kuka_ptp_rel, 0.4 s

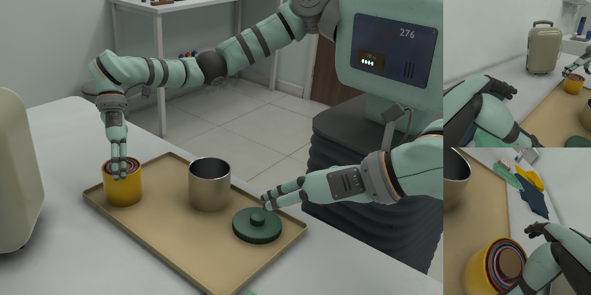R joints 53 37 -6 61 98 -100 -24, 622 -295 96, 0 -1 -100, 50 86 -1, 81, tips 13 -29 92, 18 107 93, 4 108 93. L joints 47 27 2 94 101 -104 57, 564 135 227, -24 -67 -71, -94 34 0, 81, tips 13 10 103, 18 -89 104, 3 -90 105. Torso joints 210. Base. Camera 974 423 573, -58 -65 -49, -75 66 3

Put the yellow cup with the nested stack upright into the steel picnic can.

R: PTP_REL {A1 -0.19, A2 -0.58, A3 -0.03, A4 -1.06, A5 -0.85, A6 1.09, A7 -1.43}
R: SET_index({index_x -0.1, index_y -6.3, index_z 4.6})
R: SET_middle({middle_x 0.0, middle_y -4.1, middle_z 4.1})
